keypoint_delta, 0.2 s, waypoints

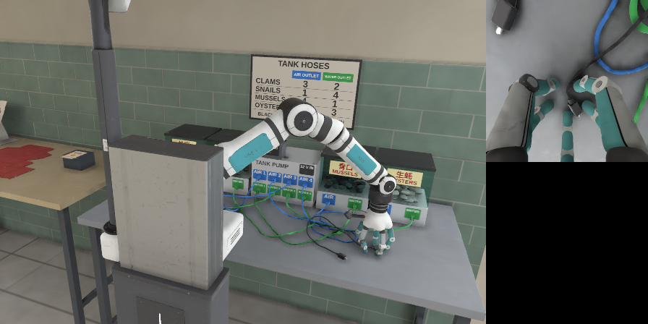R 481 736 1178, 1 100 0, 89 -1 46, 53, tips 0 -34 148, 29 -10 147, 20 29 148, -19 28 148, -29 -10 147. Base. Camera 751, 1 34 94, 100 -2 0

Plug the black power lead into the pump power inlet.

R503504500503500503493500502t500500501i500500500m500499500r499500500l500500500 B500500500
